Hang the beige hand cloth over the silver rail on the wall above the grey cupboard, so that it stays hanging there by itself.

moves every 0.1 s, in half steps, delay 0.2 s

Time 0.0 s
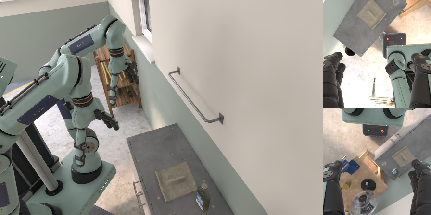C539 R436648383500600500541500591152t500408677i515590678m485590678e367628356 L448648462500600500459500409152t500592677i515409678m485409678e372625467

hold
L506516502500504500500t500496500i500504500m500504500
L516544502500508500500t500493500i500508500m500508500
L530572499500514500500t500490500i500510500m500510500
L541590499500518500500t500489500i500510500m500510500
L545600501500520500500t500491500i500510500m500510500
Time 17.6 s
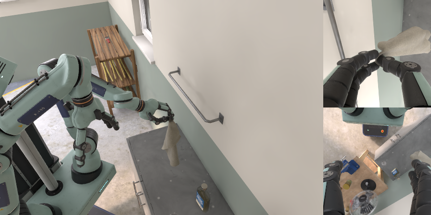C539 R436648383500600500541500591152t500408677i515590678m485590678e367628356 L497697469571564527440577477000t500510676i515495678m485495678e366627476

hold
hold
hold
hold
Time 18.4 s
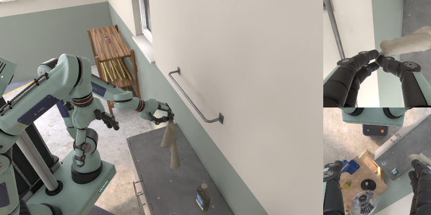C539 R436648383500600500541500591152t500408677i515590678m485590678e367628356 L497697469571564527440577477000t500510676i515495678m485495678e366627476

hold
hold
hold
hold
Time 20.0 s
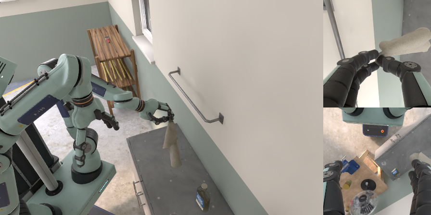C539 R436648383500600500541500591152t500408677i515590678m485590678e367628356 L497697469571564527440577477000t500510676i515495678m485495678e366627476

hold
hold
hold
hold
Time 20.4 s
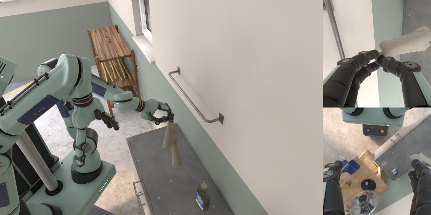C539 R436648383500600500541500591152t500408677i515590678m485590678e367628356 L497697469571564527440577477000t500510676i515495678m485495678e366627476

hold
hold
hold
hold
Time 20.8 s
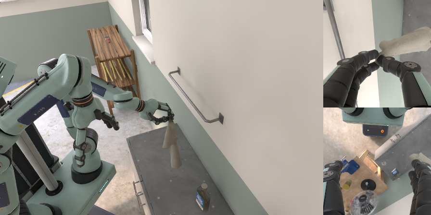C539 R436648383500600500541500591152t500408677i515590678m485590678e367628356 L497697469571564527440577477000t500510676i515495678m485495678e366627476

hold
hold
hold
hold
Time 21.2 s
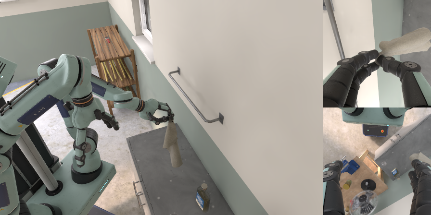C539 R436648383500600500541500591152t500408677i515590678m485590678e367628356 L497697469571564527440577477000t500510676i515495678m485495678e366627476

hold
hold
hold
hold
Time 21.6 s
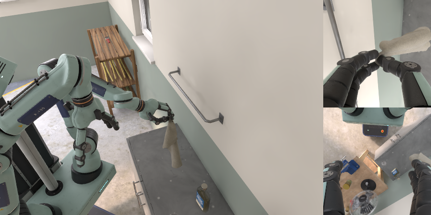C539 R436648383500600500541500591152t500408677i515590678m485590678e367628356 L497697469571564527440577477000t500510676i515495678m485495678e366627476

hold
hold
hold
hold
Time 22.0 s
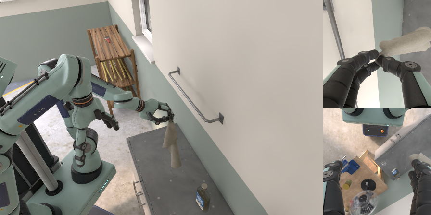C539 R436648383500600500541500591152t500408677i515590678m485590678e367628356 L497697469571564527440577477000t500510676i515495678m485495678e366627476

hold
hold
hold
hold
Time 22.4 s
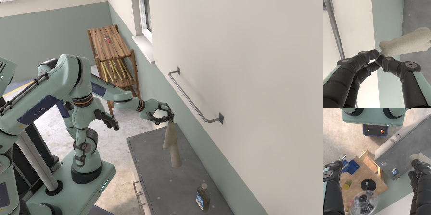C539 R436648383500600500541500591152t500408677i515590678m485590678e367628356 L497697469571564527440577477000t500510676i515495678m485495678e366627476

L504470501500500494500
L509440504503500488500
L511412504506500485500
L513400505507500483500
L515392506507500481500
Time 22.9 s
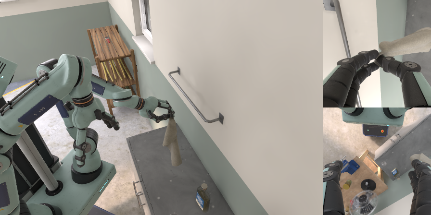C539 R436648383500600500541500591152t500408677i515590678m485590678e367628356 L498691469574561528443579478000t500510676i515495678m485495678e364628475

L515390506508500480500
L515390506508500480500
L515390506507500481500
L517390507507500481500
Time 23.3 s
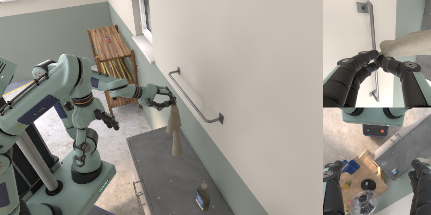C539 R436648383500600500541500591152t500408677i515590678m485590678e367628356 L501669470581550530453587482000t500510676i515495678m485495678e360629475

L519390507508500480500
L519390507508500480500
L519390507507500481500
L520392508507500481500
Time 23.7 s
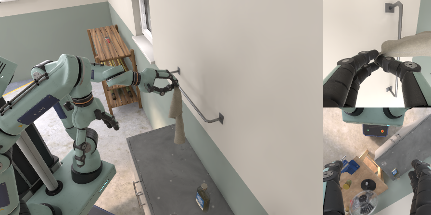C539 R436648383500600500541500591152t500408677i515590678m485590678e367628356 L505646472587537533465593487000t500510676i515495678m485495678e359628474

L522392509507500481500
L522390509507500481500
L520390508506500481500
L521392506506500479500
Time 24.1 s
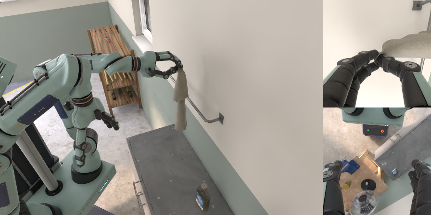C539 R436648383500600500541500591152t500408677i515590678m485590678e367628356 L509622473591524534477597492000t500510676i515495678m485495678e363628473

L522392509508500480500
L526396510507500481500
L532402513507500483500
L549426518506500485500
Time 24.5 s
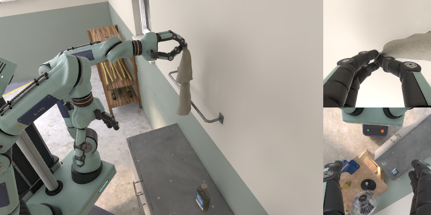C539 R436648383500600500541500591152t500408677i515590678m485590678e367628356 L513599475593511535490599496000t500511676i515495678m485495677e370626473

L566452524505500487500
L577480529504500491500
L577502529503500493500
L558534521501500498500
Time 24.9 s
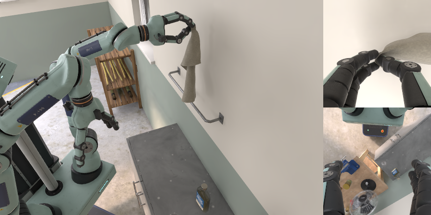C539 R435648383500600500541500591152t500408677i515590678m485590678e367628356 L521584478593502535498600499000t500511676i515495678m485495677e383626475

L536562512499500502500
L513576505499500504500
L502582501498500506500
L498592499496500509500
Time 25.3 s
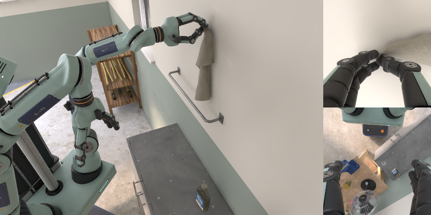C539 R436648383500600500541500591152t500408677i515590678m485590678e367628356 L535589483593500536500600500000t500511676i515495678m485495677e392627478

L498600499496500511500
L496606499496500511500
L494608498496500511500
L494610498496500511500
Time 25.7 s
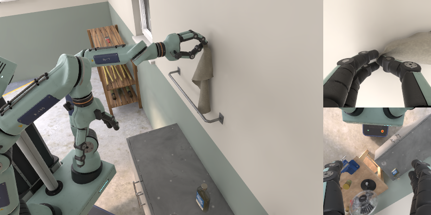C539 R436648383500600500541500591152t500408677i515590678m485590678e367628356 L536605483593504536496600498000t500511676i515495678m485495677e386626476

L496612499495500513500
L497614497495500513500
L493610497496500511500e497498492
L470592488496500511500
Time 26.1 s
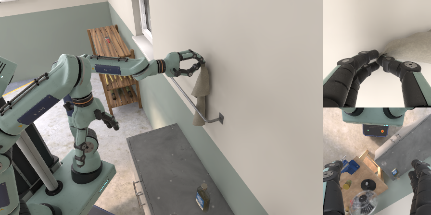C539 R436648383500600500541500591152t500408677i515590678m485590678e367628356 L535631483593513535488599495000t500510676i515495678m485495677e383626475

L444570478495500513500
L422542469497500514500
L410524466497500514500
L408526465495500513500
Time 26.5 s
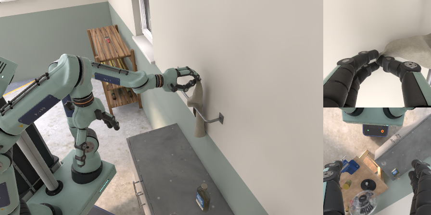C539 R436648383500600500541500591152t500408677i515590678m485590678e367628356 L529651481591522534480598492000t500510676i515495678m485495677e378625473

L413538465495500513500
L422554469494500515500
L431566472493500517500
L442578477493500517500
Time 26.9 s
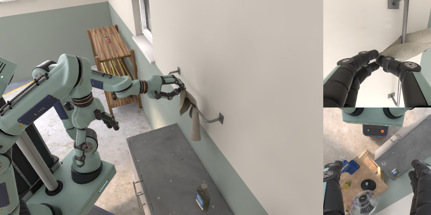C539 R436648383500600500541500591152t500408677i515590678m485590678e367628356 L510657474589530534472595489000t500510676i515495678m485495678e362627469

L454588481494500515500
L468596487494500515500
L481598493494500515500
L498600499493500517500
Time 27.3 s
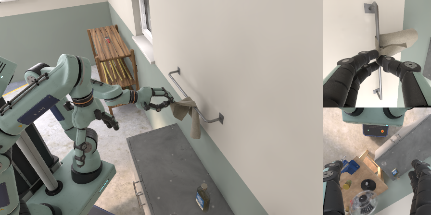C539 R436648383500600500541500591152t500408677i515590678m485590678e367628356 L498671469586539532464592486000t500510676i515495678m485495678e353629469

L513600505493500517500
L528598511496500516500
L539592516495500513500
L549582518495500513500
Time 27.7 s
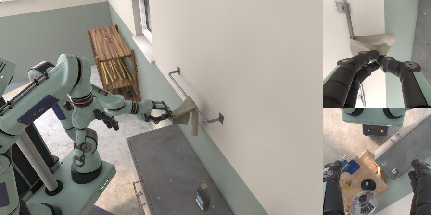C539 R436648383500600500541500591152t500408677i515590678m485590678e367628356 L496694468581550530453586482000t500510676i515495678m485495678e360628470

L555570520495500513500
L548552519496500511500
L535536514
L517518507499500502500
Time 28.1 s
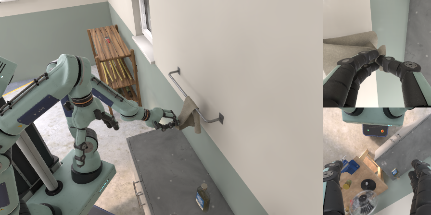C539 R436648383500600500541500591152t500408677i515590678m485590678e367628356 L506712472576559529445581479000t500510676i515495678m485495678e380626475

hold
hold
hold
hold
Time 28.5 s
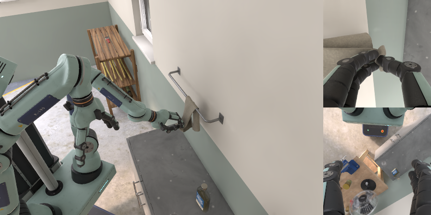C539 R436648383500600500541500591152t500408677i515590678m485590678e367628356 L510717474574562528443579478000t500510676i515495678m485495678e388626478

hold
hold
hold
hold
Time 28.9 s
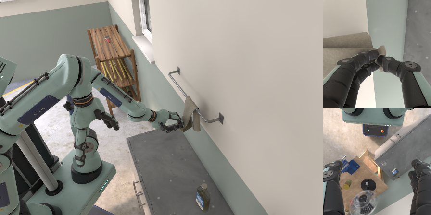C539 R436648383500600500541500591152t500408677i515590678m485590678e367628356 L510717474574561528443579478000t500510676i515495678m485495678e388626478

hold
hold
hold
hold
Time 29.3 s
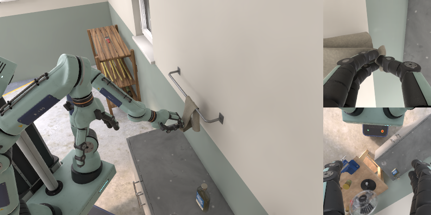C539 R436648383500600500541500591152t500408677i515590678m485590678e367628356 L510717474574561528443579478000t500510676i515495678m485495678e388626478

hold
hold
hold
hold
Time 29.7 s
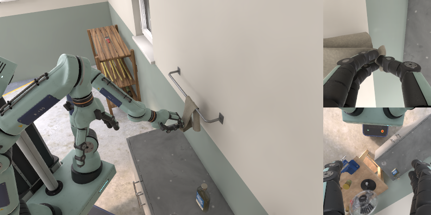C539 R436648383500600500541500591152t500408677i515590678m485590678e367628356 L510717474574561528443579478000t500510676i515495678m485495678e388626478

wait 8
Lt500474485i500520489m500520489
Lt500489493i500505495m500504495
Lt500512500i500483500m500483500
Lt500524501i500476501m500473501
Lt500528502i500471502m500471502
Lt500517501i500482501m500482501
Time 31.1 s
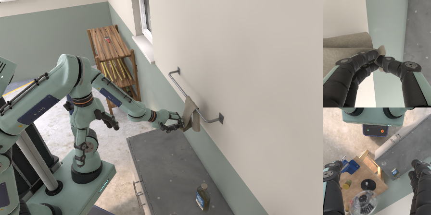C539 R436648383500600500541500591152t500408677i515590678m485590678e367628356 L510717474574561528443579478000t500510674i515492676m485493676e388626478

Lt500505500i500492500m500493500
Li500499500m500499500
L498500499m500501500
L493500497
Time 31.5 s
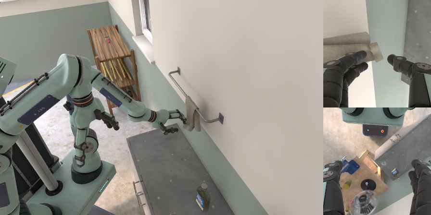C539 R436648383500600500541500591152t500408677i515590678m485590678e367628356 L510717474574561528443579478047t500536676i515467678m485466678e388626478

L483498493
L470498488e472496484
L459498484499500504500e461496480
L450500480496500511500
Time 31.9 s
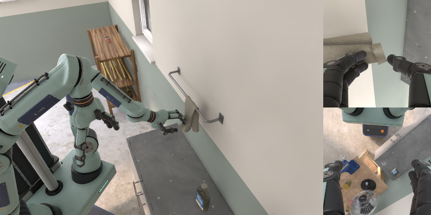C539 R436648383500600500541500591152t500408677i515590678m485590678e367628356 L509717473574561528443579478046t500535676i515467678m485467678e387626477

L448498479493500519500
L451498482490500524500
L455498484491500529500
L455498482490500530500
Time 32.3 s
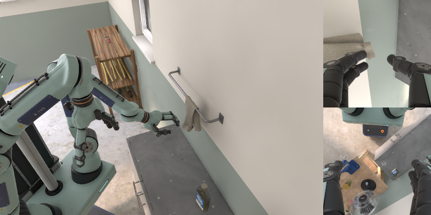C539 R436648383500600500541500591152t500408677i515590678m485590678e367628356 L499717469570567526438574476046t500535676i515467678m485467678e377626474

L456498480488500530500
L460498482490500526500
L467498487491500522500
L474500490493502517500
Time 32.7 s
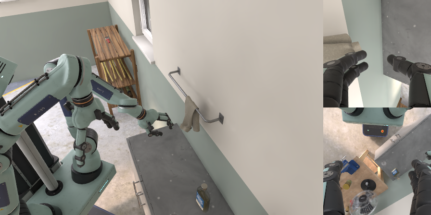C539 R436648383500600500541500591152t500408677i515590678m485590678e367628356 L489717466555581521425559471045t500535676i515467678m485467678e373627477

L481500493495500513500
hold
hold
hold
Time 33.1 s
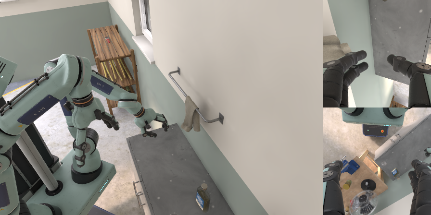C539 R436648383500600500541500591152t500408677i515590678m485590678e367628356 L483717463545588517418548469045t500535676i515467678m485467678e372627480

hold
hold
hold
hold
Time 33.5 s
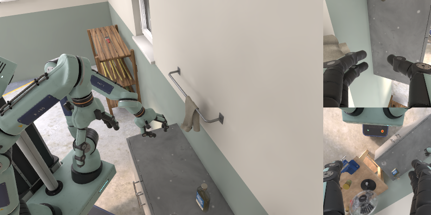C539 R436648383500600500541500591152t500408677i515590678m485590678e367628356 L482717463544588517417547468045t500535676i515467678m485467678e373627480

hold
hold
hold
hold
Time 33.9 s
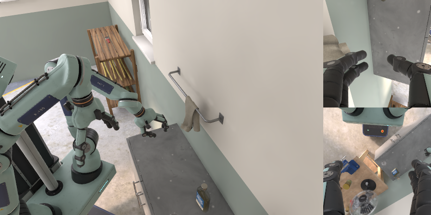C539 R436648383500600500541500591152t500408677i515590678m485590678e367628356 L483717463544588517417547468045t500535676i515467678m485467678e373627480

hold
hold
hold
hold
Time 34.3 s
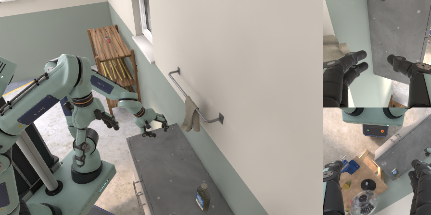C539 R436648383500600500541500591152t500408677i515590678m485590678e367628356 L483717463544588517417547468045t500535676i515467678m485467678e373627480

done
